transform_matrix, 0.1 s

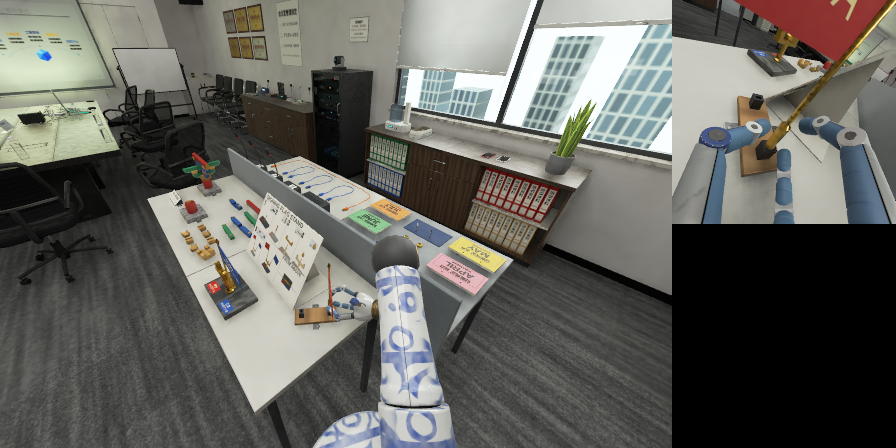R 568 -7 76, 60 75 -27, 79 -61 3, 38, tips 0 -26 147, 24 14 146, -24 14 146. Base. Camera 25 128 800, 79 -21 -58, -26 -97 0
matrix: 0.145 0.789 0.597 0.568 0.234 -0.613 0.754 -0.007 0.961 0.030 -0.274 0.076; gripper: 0.038; thumb: 0.000 -0.026 0.147; index: 0.024 0.014 0.146; middle: -0.024 0.014 0.146
base: 0.000 0.000 0.000

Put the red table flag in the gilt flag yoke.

matrix: 0.145 0.789 0.598 0.572 0.234 -0.614 0.753 -0.003 0.961 0.031 -0.274 0.073; gripper: 0.030; thumb: 0.000 -0.021 0.147; index: 0.020 0.012 0.146; middle: -0.020 0.012 0.146
